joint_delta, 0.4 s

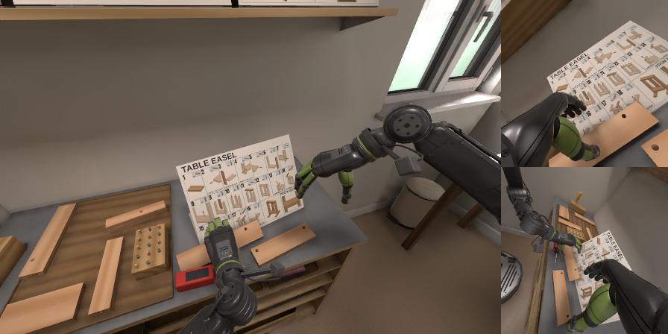R joints 56 70 -36 114 104 -80 -25, 404 -266 281, 0 0 -100, 43 90 0, 90, tips 15 -6 124, 21 99 126, 4 99 125, -12 100 121, -27 96 107. L joints 15 4 -60 107 -51 -78 69, 461 -27 97, 60 1 -80, -79 -14 -59, 70, tips 15 -5 125, 21 -90 126, 4 -89 126, -13 -90 121, -28 -91 109. Torso joints 455. Base. Head -13 38. Camera 106 -22 637, 77 -17 -61, -22 -98 0

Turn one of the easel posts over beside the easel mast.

R499500500500500501500501t500500500i500500500m500500500r500500500l499503498 L492476506478471469527501t500501500i500500500r500500500l500499500 B500500500
